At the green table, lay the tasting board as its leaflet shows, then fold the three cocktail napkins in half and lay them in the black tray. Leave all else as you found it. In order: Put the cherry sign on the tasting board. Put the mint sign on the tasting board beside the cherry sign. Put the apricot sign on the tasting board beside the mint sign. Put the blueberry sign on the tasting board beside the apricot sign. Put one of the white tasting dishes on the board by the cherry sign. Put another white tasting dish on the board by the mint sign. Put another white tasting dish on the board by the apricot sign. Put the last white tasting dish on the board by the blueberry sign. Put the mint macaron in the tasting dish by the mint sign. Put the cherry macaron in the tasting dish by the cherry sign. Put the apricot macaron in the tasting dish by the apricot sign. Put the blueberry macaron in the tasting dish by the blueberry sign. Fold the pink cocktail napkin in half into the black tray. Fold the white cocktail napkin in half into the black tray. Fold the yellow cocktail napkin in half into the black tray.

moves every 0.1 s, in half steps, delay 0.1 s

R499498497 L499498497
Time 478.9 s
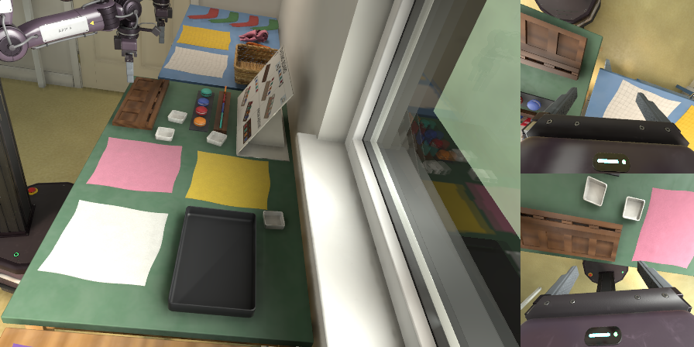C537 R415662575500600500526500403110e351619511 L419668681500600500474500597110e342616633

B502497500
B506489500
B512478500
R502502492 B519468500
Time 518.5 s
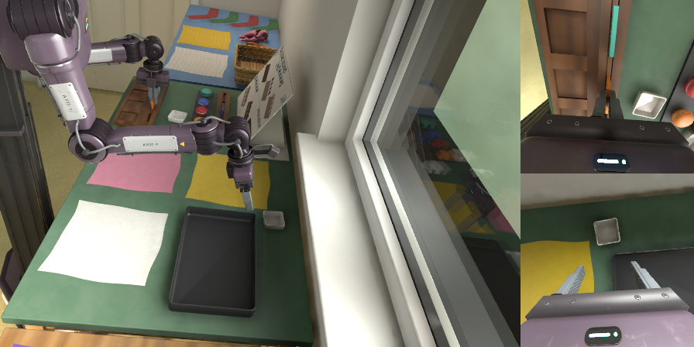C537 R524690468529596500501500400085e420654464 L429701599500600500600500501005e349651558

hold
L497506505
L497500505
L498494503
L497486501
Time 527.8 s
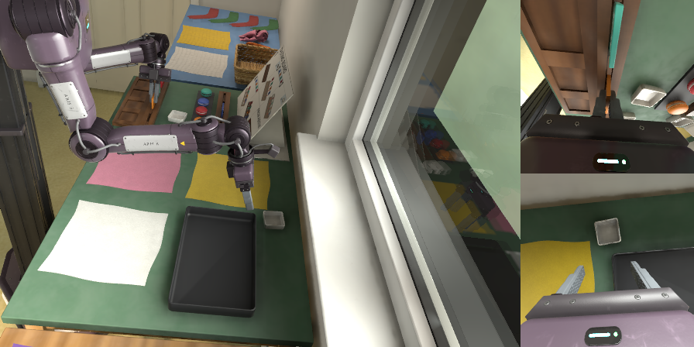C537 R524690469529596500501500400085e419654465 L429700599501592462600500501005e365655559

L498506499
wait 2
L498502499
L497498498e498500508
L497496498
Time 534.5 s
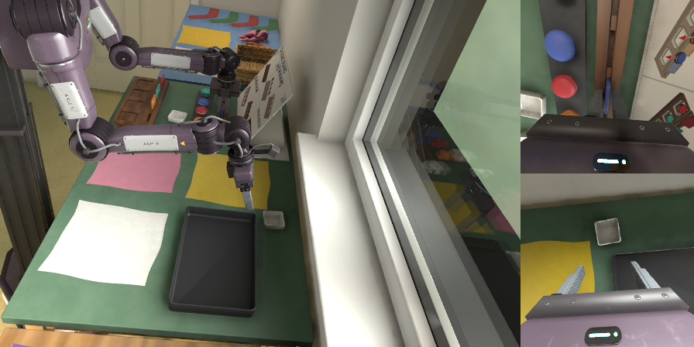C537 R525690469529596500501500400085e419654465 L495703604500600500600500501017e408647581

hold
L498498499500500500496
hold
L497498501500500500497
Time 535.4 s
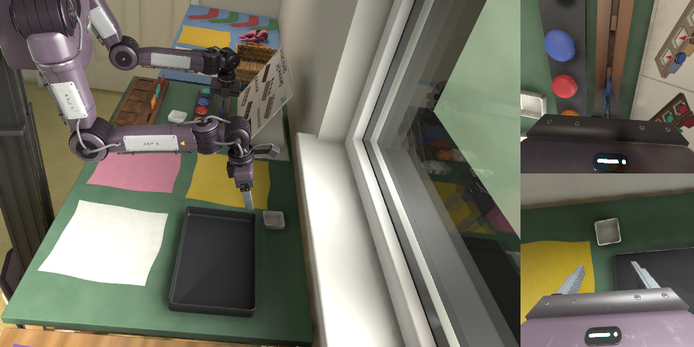C537 R525690469529596500501500400085e419654465 L495703605500600500600500501005e408647581

L494448499
L486444497
L466454487
L443470479e458518513
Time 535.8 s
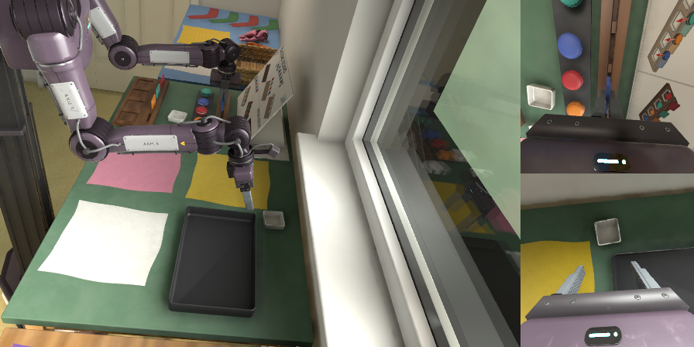C537 R525690469529596500501500400085e419654465 L493691604500600500600500501005e404648584

L431486472
L429496471
L429500471
L428500473
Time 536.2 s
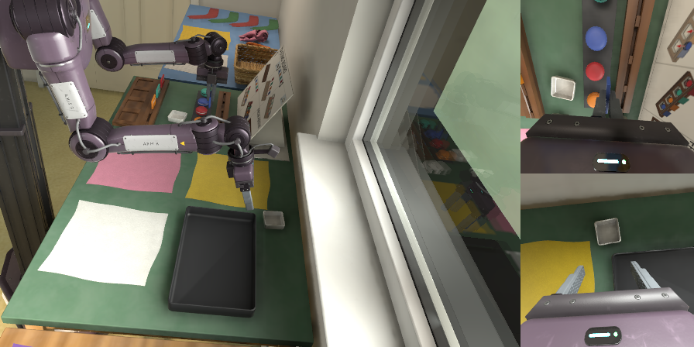C537 R524690469529596500501500400085e419654465 L480689598501600500600499501005e394652586

L429500471
L429500471
L429500471e439504511
L428500473
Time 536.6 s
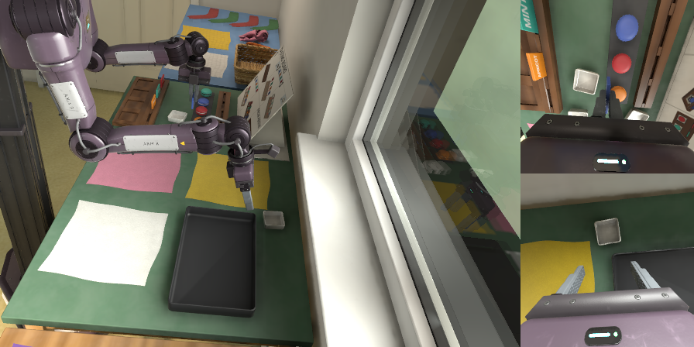C537 R524690469529596500501500400085e419654465 L465689592500600500600500501005e379655586

L428500473
L429500471
L429500471
L429500471
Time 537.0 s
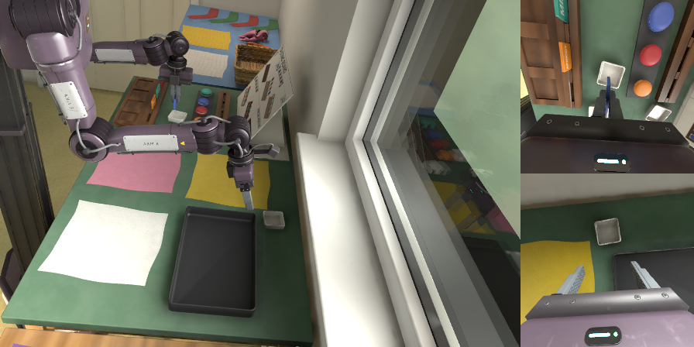C537 R524690469529596500501500400085e419654465 L448689585500600500600500501005e360654589

L431500472e440484517
L432504473
L444518477
L457532483
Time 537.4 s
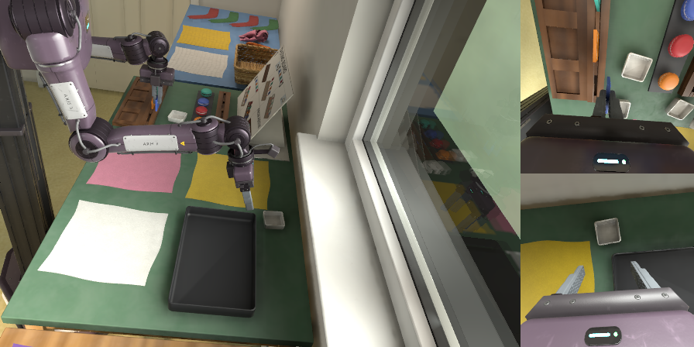C537 R524690469529596500501500400085e419654465 L435689580500600500600500501005e349651591

L475536491
L490532497
L498518499
L500504500
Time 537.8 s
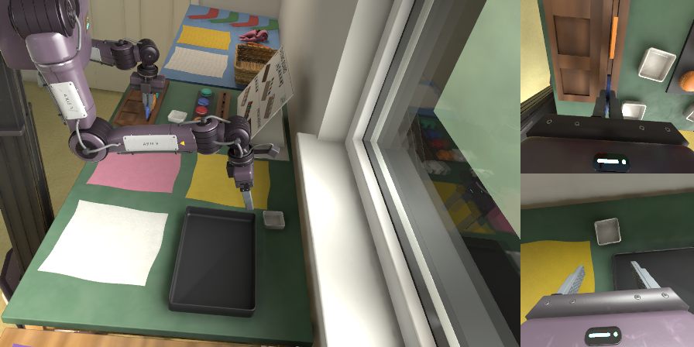C537 R524690469529596500501500400085e419654465 L429697577500600500600500501005e342649588

hold
hold
hold
L498502499
hold
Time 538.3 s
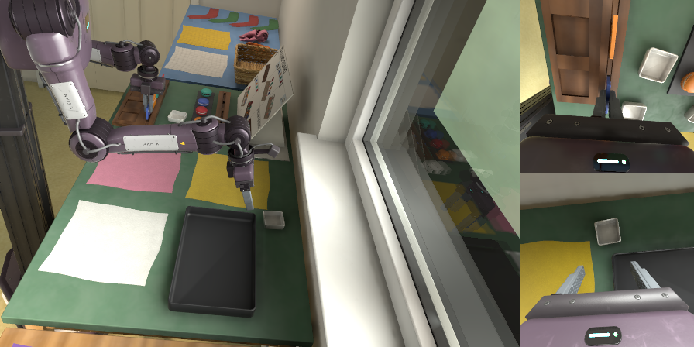C537 R524690469529596500501500400085e419654465 L429697577500600500600500501005e342649588

L497504501
L497504501
L498506499
L498506499
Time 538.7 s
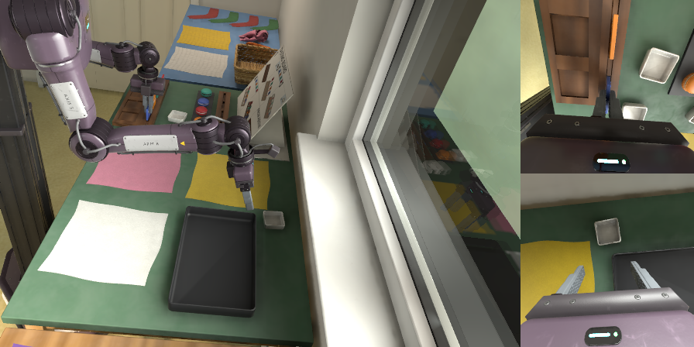C537 R524690469529596500501500400085e419654465 L429698577500600500600500501005e342649587

L497506501
L497504501
L498502499
L498502499
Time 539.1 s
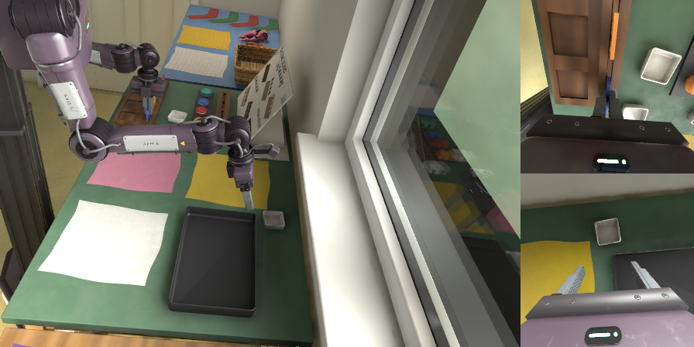C537 R524690469529596500501500400085e419654465 L429700577500600500600500501005e342649586

hold
hold
hold
L499502502
L499506502
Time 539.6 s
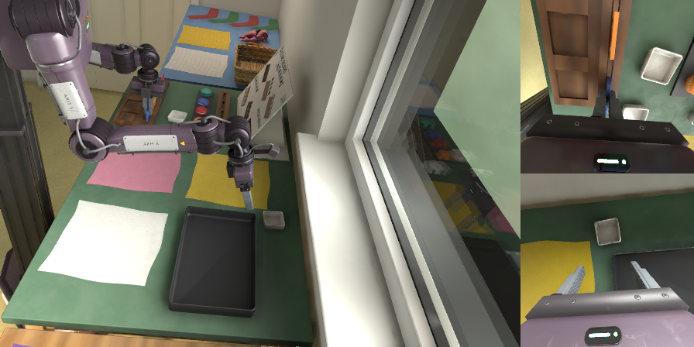C537 R524690469529596500501500400085e419654465 L429700577500600500600500501005e342649586

L498508499
L498508499
hold
L497504501
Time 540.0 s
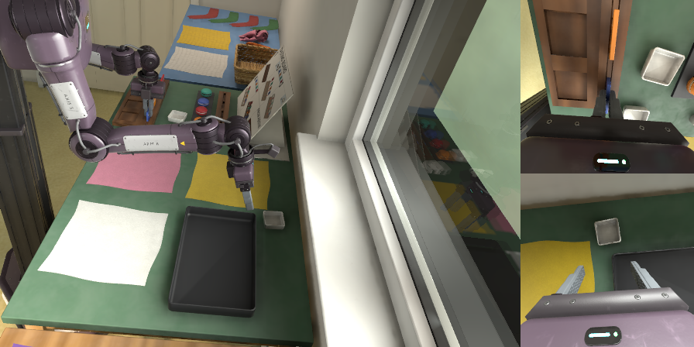C537 R524690469529596500501500400085e419654465 L429702577500600500600500501005e342649585

hold
hold
L497500501500500500519
hold
hold
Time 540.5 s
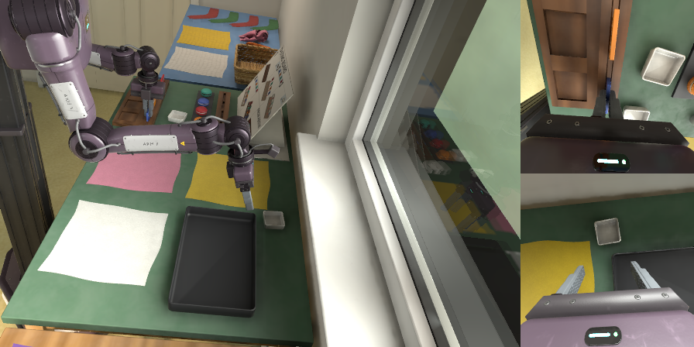C537 R524690469529596500501500400085e419654465 L429702577500600500600500501005e342649584

hold
L498498499
hold
hold
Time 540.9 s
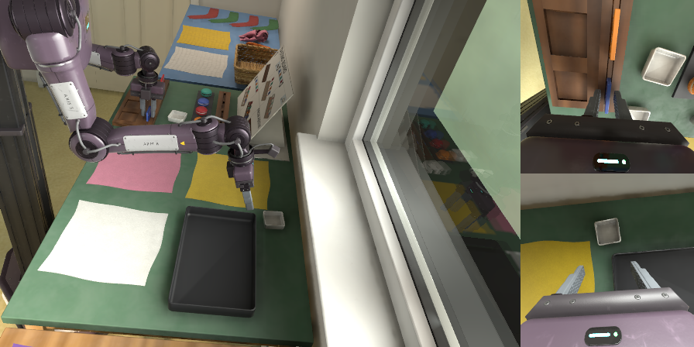C537 R524690469529596500501500400085e419654465 L429702577500600500600500501024e342649585

hold
L499486502
L499472502
L498462499
L502458501500500500511
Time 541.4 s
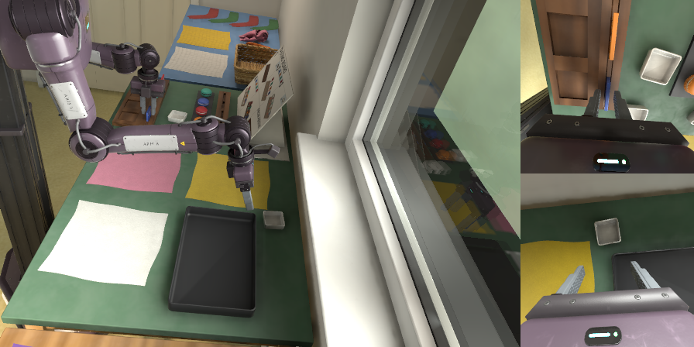C537 R524690469529596500501500400085e419654465 L429698577500600500600500501024e342649588

L517464510500504500500e528506520
L531474518500508500522e540514507
L540486523500508500500e545518493
L544496525500510500533e547518485
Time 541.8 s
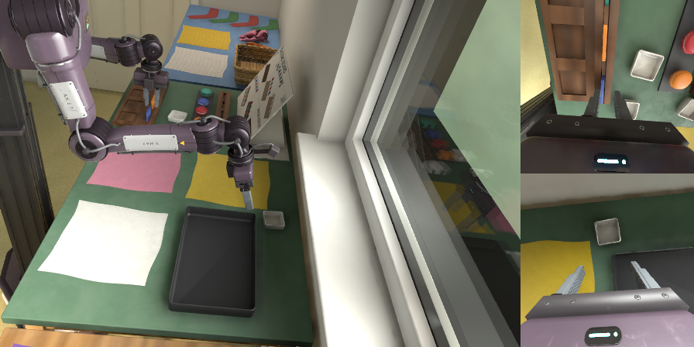C537 R524690469529596500501500400085e419654465 L434691580500600500600500498026e349651590

L545500526500510500500e548516484
L545500526500510500520e547514485
L544500527500510500500e548512488
L544504527501510498508e548510488
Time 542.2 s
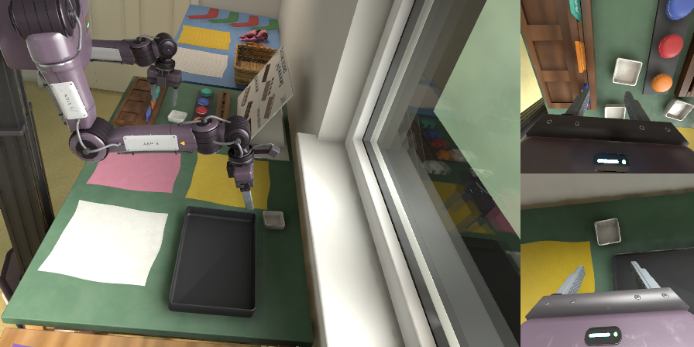C537 R525690469529596500501500400085e419654465 L443691585500600500600500491068e357654588

L542514524501508498500e541508484
L535524520500508500500e536508481
L519538511e519506479
L504548505e505504475
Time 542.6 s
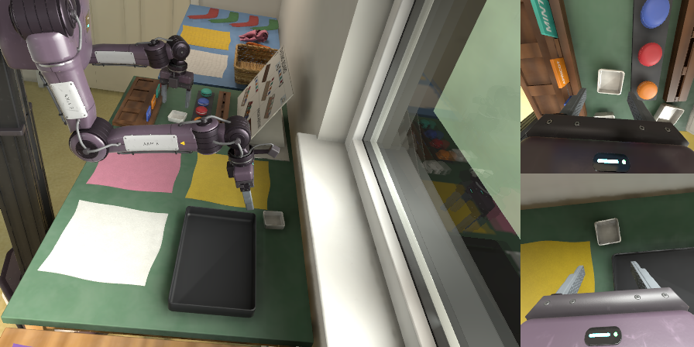C537 R525690469529596500501500400085e419654465 L453695591499600500599501484076e366656583

L499548502e499502477
L497542501e501502478
L498534499e502500480
L498524499e502500488
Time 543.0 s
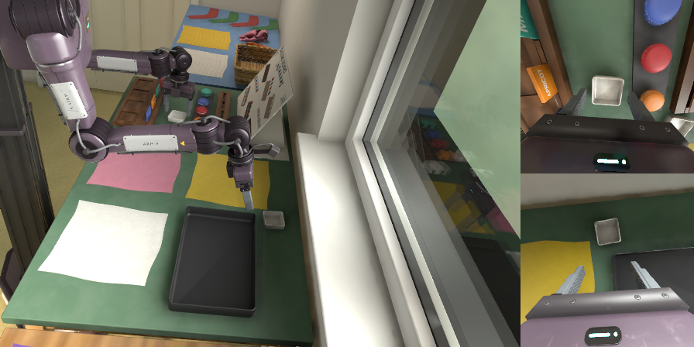C537 R524690469529596500501500400085e419654465 L453705591499600500599501484076e366656579

L498512499e502500492
L497504501e502502497
Le504502500
hold
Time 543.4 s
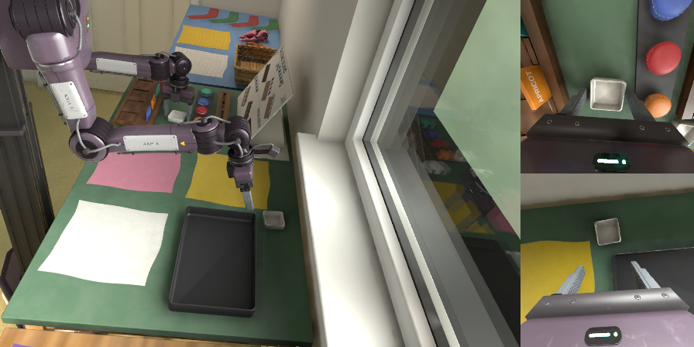C537 R524690469529596500501500400085e419654465 L453708591499600500599500484076e366656577

hold
L499498502501500498496
hold
hold
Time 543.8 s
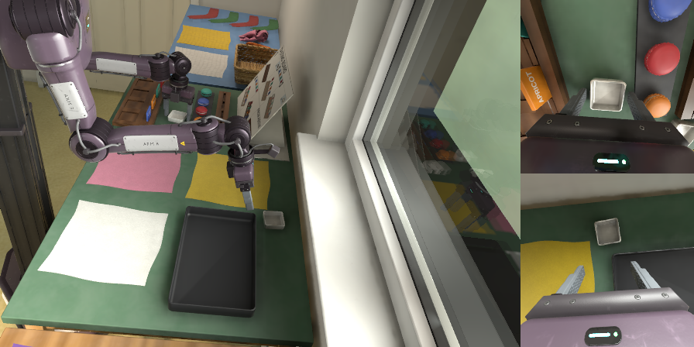C537 R525690469529596500501500400085e419654465 L453708591500600500599500484074e366656577

L498500499500500500496
hold
L498498499500500500496
hold
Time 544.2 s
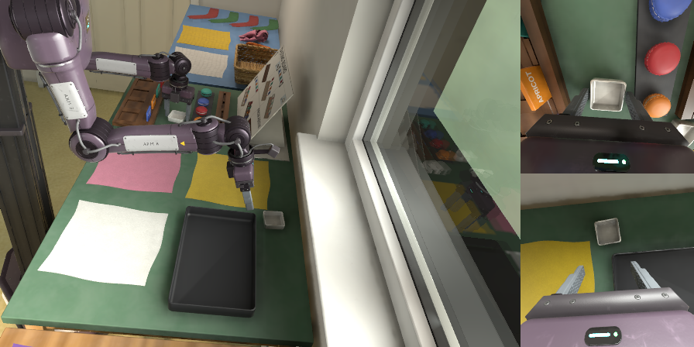C537 R524690469529596500501500400085e419654465 L453708591500600500599500484066e366656577

L497498501498500499496
hold
L498500499500500500496
hold
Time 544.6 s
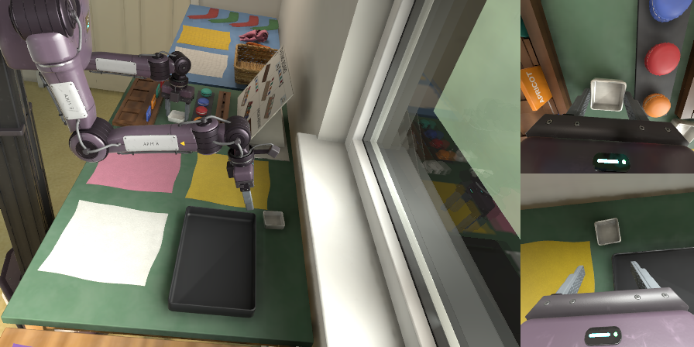C537 R524690469529596500501500400085e419654465 L453708591500600500599500484059e366656577

L498500499500500500496
hold
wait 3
L499482502
L499462502
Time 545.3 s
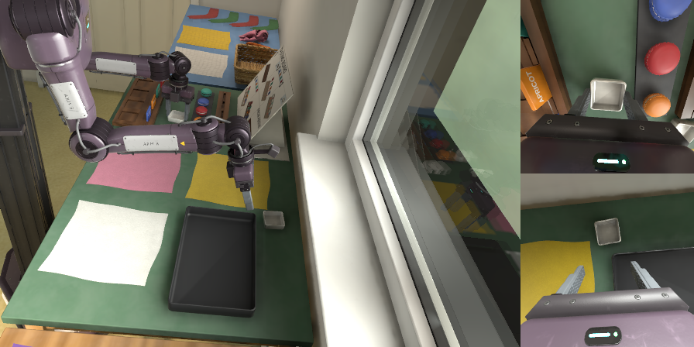C537 R524690469529596500501500400085e419654465 L453708591500600500599500484059e366656577

L499446502
L496440502
L489438512e504496534
L478446522500498500500
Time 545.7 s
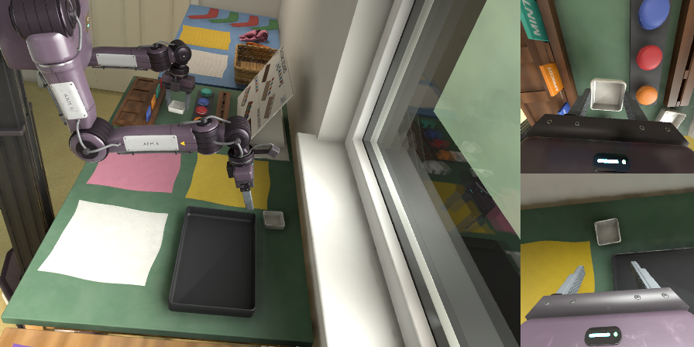C537 R525690469529596500501500400085e419654465 L453696592501600500599499484059e366656582

L467466539500496500500
L456488553499494502500
L451498558500494500500
L451500558500494500500
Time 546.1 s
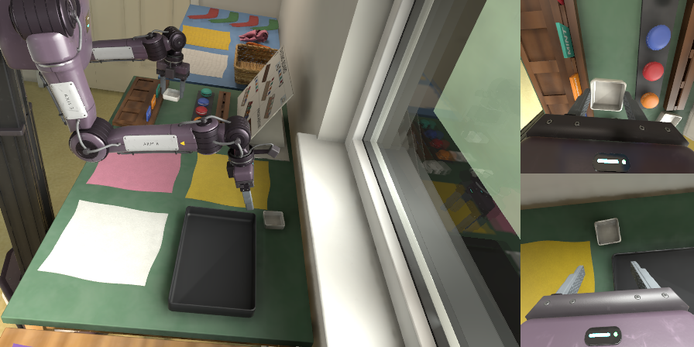C537 R524690469529596500501500400085e419654465 L444690603501600499599499487059e360655584

L451500558502494501500
L451500558502494501500
L454498557e486498492
L454498557500496500500e490498494
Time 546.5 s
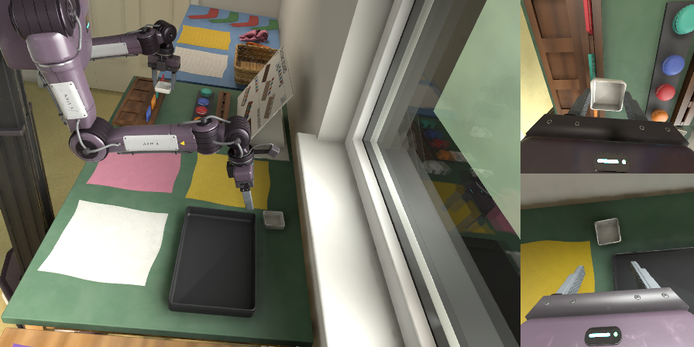C537 R524690469529596500501500400085e419654465 L435690614500600500600500491059e356654581

L453498558500494500500e496500486
L451500558502494501500e504502472
L451500558502494501500e513504466
L452498556500494500500e520506468
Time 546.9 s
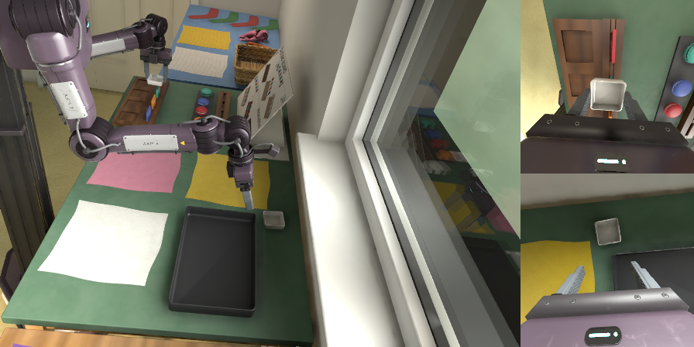C537 R524690469529596500501500400085e419654465 L425690627500600500600500495059e354654577

L452498556500494500500e528506475
L454500557502494501500e531504481
L455506555502496501500e535504487
L458516550500496500500e531504494
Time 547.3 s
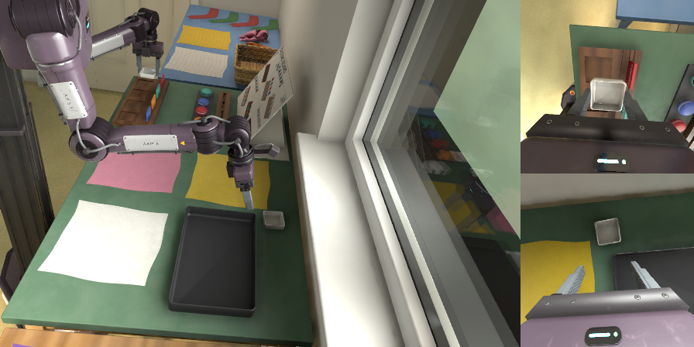C537 R524689469529596500501500400085e419654465 L415691639500600500600500499059e360655570

L472534533e524502490
L488548514502498501500e514500487
L497546501e504500489
L498532499e501500494
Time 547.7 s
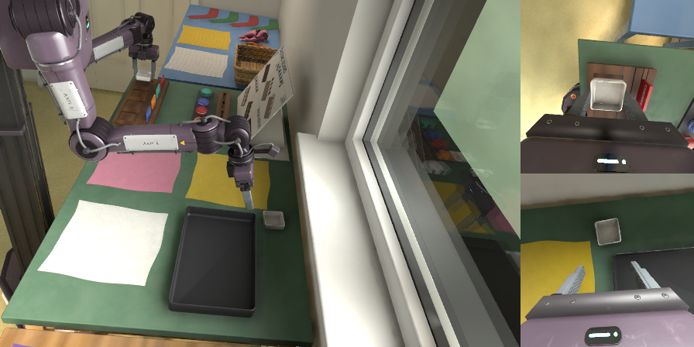C537 R524690469529596500501500400085e419654465 L410699645500600499600500501059e366656567

L498516499e499500497
hold
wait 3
L497500498
hold
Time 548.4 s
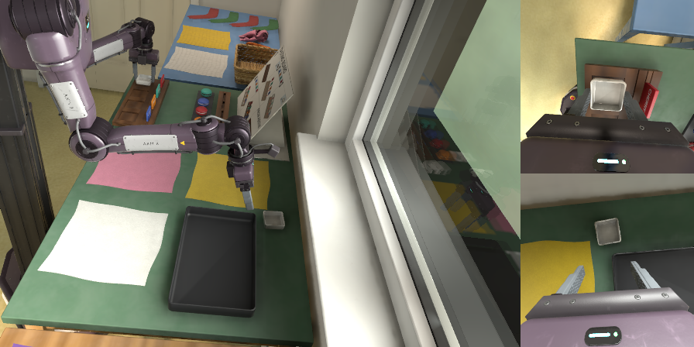C537 R524690469529596500501500400085e419654465 L410702645500600500600500501059e366656566

L497502498
L498504499
L498506499
L498504499
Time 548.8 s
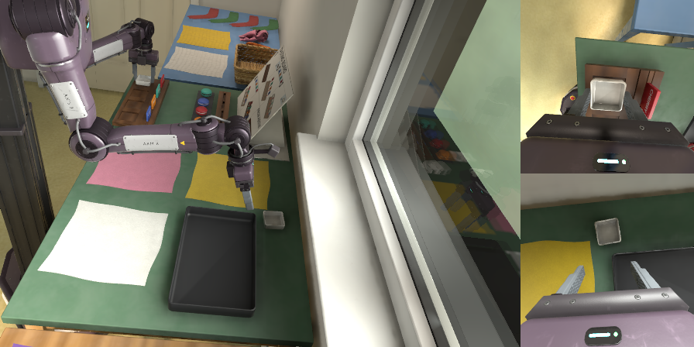C537 R524690469529596500501500400085e419654465 L410703645500600500600500501059e366656566

L499504497
L498504499
L498504499
L500504500
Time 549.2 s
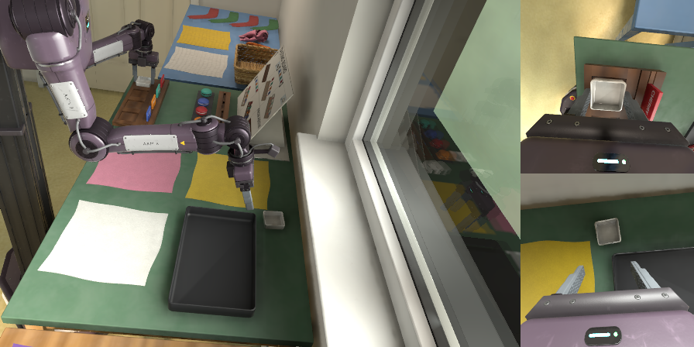C537 R524690469529596500501500400085e419654465 L410705645500600500600500501059e366656566

hold
hold
L498500499500500500511
L498498499
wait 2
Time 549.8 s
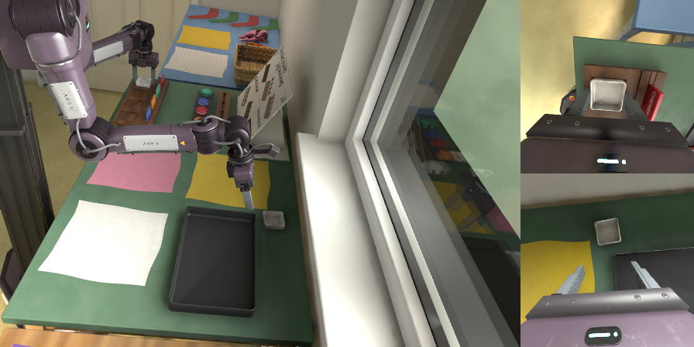C537 R524690469529596500501500400085e419654465 L410705645500600500600500501059e367656566

hold
hold
hold
hold
L498480499
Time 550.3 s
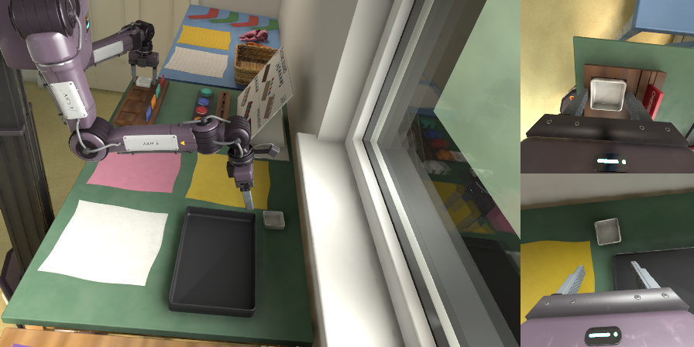C537 R524690469529596500501500400085e419654465 L410705645500600500600500501070e366656566

L498460499
L499446497
L501440489
L513452466
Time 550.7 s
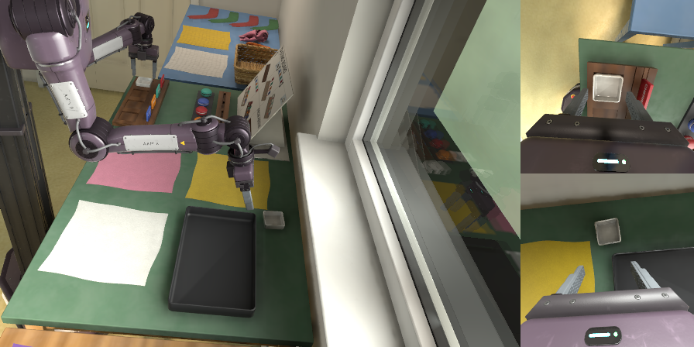C537 R524690469529596500501500400085e419654465 L410696644500600500600500501070e366656567

L524472442e471496486
L529488429e464494482
L530498427e464492482
L530500427e467492486
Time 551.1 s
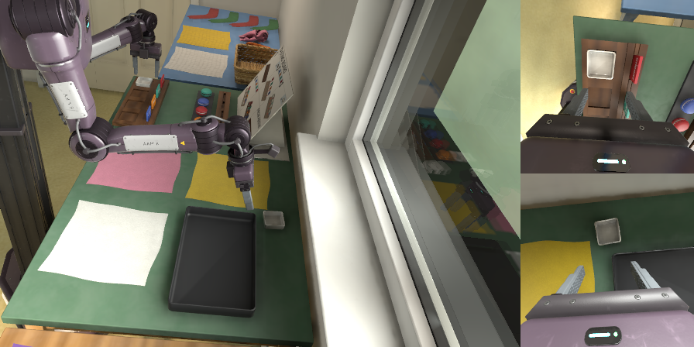C537 R524690469529596500501500400085e419654465 L416691630500600500600500501070e359654563

L530500427498502499503e468492491
L531500428e469492498
L531500428e472494505
L530498427e475496511
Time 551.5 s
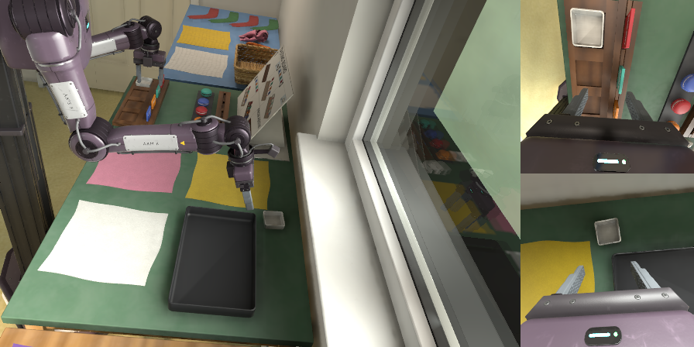C537 R524690469529596500501500400085e419654465 L423691616500600500600500500070e353653562

L530498427e478496518
L530498427e485498522
L530500427
L531500428
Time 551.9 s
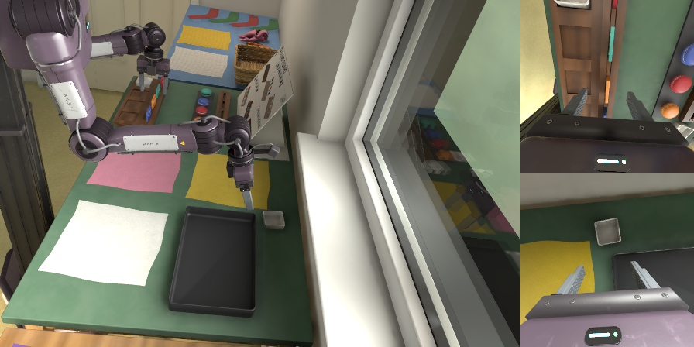C537 R524690469529596500501500400085e419654465 L430691598500600500600500501073e347652568

L531500428
L529498429
L529498429500500500503
L531498428
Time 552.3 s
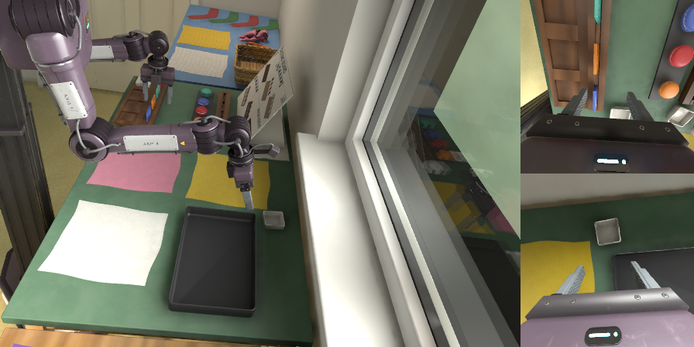C537 R525690469529596500501500400085e419654465 L436691584500600500600500501073e348652573

L531500428
L531500428498502499500
L529504429
L525524440
